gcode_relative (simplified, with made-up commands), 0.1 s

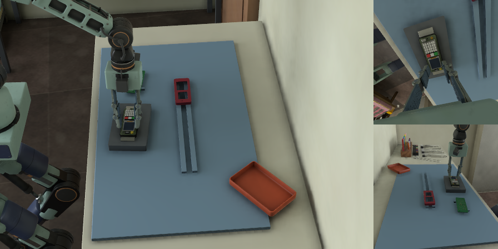R 439 -68 78, -1 -13 -99, 100 -7 0, 39. Camera 611 -1369 1319, 0 72 -70, 100 -2 -2

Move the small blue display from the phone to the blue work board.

G91 G1 X0.3 Y0.0 Z-1.9
